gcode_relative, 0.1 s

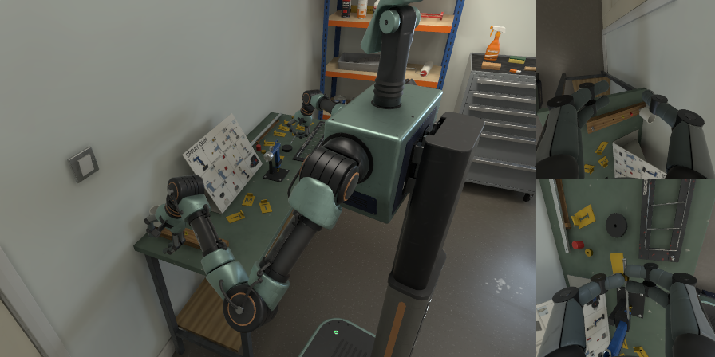R 648 -560 143, 38 -2 -93, -90 -24 -36, 1, tips 0 -10 129, 12 8 131, -12 7 131. L 512 390 263, 48 17 -86, 85 15 50, 45, tips 0 32 145, 12 -31 146, -12 -31 146. Base. Camera -192 796 979, 50 -66 -57, -81 -58 -3

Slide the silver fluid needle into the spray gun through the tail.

T1 G91 G1 X3.9 Y9.3 Z3.4 A1.3 B-0.3 C0.0 S0.3
T2 G91 G1 X0.0 Y0.0 Z0.0 A0.0 B0.0 C0.0 S45.4
